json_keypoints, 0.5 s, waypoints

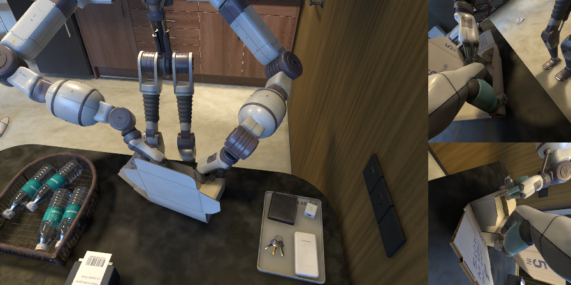R 622 65 61, 64 -7 -76, 11 99 1, 0, tips 23 49 153, 25 66 154, 9 56 78. L 576 289 37, 0 12 -99, 2 99 12, 0, tips 33 -56 149, 23 -81 154, 9 -55 84. Base. Camera 1260 336 910, -72 -5 -70, -7 100 0
{"right": {"points": [544.9, 73.1, 152.8, 620.7, 55.1, 61.0, 622.9, 74.9, 61.2], "thumb": [22.6, 49.3, 152.6], "index": [25.3, 66.3, 154.2], "middle": [8.6, 56.1, 78.5]}, "left": {"points": [576.1, 274.3, 156.5, 576.6, 298.7, 38.5, 576.2, 278.9, 36.1], "thumb": [33.5, -55.7, 148.5], "index": [23.1, -80.8, 153.7], "middle": [9.1, -54.6, 84.1]}, "base": [0.0, 0.0, 0.000]}

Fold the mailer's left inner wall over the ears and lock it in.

{"right": {"points": [546.6, 72.2, 151.0, 622.5, 53.9, 59.3, 624.8, 73.8, 59.4], "thumb": [29.7, 72.3, 143.6], "index": [29.2, 43.5, 143.6], "middle": [8.6, 56.1, 78.4]}, "left": {"points": [574.3, 273.2, 160.6, 574.8, 299.9, 43.2, 573.7, 279.8, 40.4], "thumb": [25.8, -74.4, 139.9], "index": [28.2, -51.6, 142.7], "middle": [9.1, -55.8, 78.7]}}
